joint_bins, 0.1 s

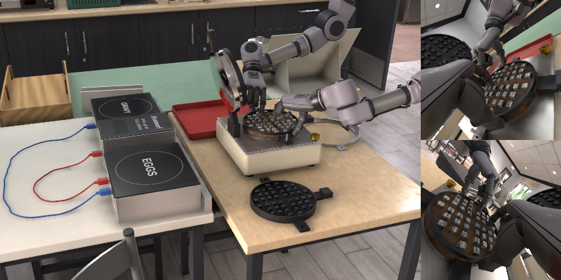R joints 20 0 52 -118 67 73, 528 -28 128, 20 33 -92, 14 92 36, 48, tips 9 -1 123, 24 81 126, 5 43 74, -11 40 66, -27 38 60. L joints -3 0 79 -118 44 99, 472 63 126, 30 -27 -91, -63 66 -40, 47, tips 11 1 123, 23 -79 125, 5 -44 74, -11 -40 66, -27 -37 59. Torso joints 634. Base. Camera 1037 1306 747, -23 -86 -45, -97 26 0

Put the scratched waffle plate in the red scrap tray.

127 129 135 126 131 134 85 129 129 127 128 128 128 128 128 128 128 128 128 128 128 128 127 130 135 124 131 136 84 128 126 128 128 128 128 128 128 128 128 128 128 128 128 128 128 128 128 128
